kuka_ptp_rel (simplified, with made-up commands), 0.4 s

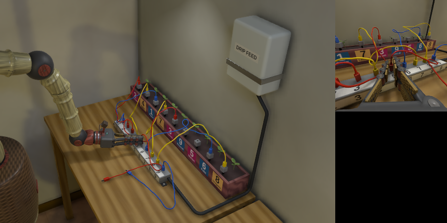R joints -22 16 84 69 -149 72 -6, 672 110 70, 98 -13 -14, -13 -99 1, 11. Torso joints 262. Base. Camera 344 -1210 1141, 28 78 -56, 95 -31 3

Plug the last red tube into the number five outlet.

PTP_REL {A1 -0.10, A2 1.48, A3 0.14, A4 -1.06, A5 0.02, A6 0.44, A7 0.25}
GRIP(0.2)
